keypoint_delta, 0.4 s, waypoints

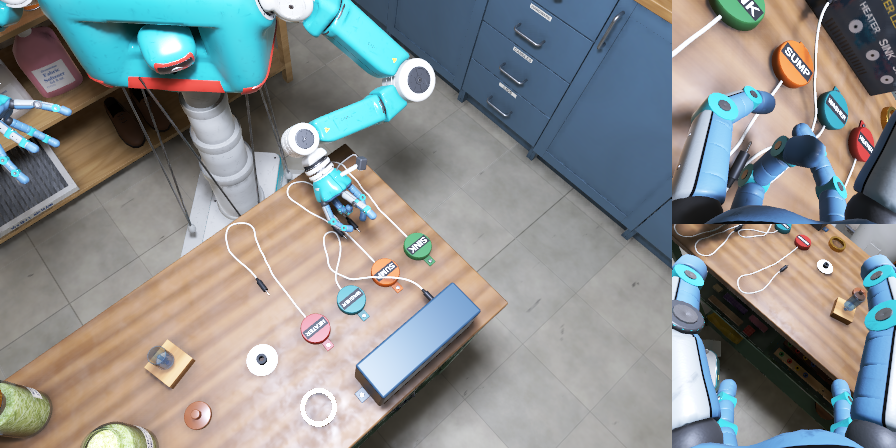R -540 757 541, 79 54 -30, -55 39 -74, 126, tips 0 -73 123, 72 0 123, 0 72 123, -72 0 123. L 30 1003 505, 55 58 -61, 41 -82 -41, 66, tips 0 97 106, 18 0 123, 0 17 79, -19 0 123. Base. Camera 1086, -1 90 45, 100 1 0

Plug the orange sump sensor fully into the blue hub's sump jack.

R500500500 L459543531507498504506499501t500501500i499500499m500500500r500500499 B500500500
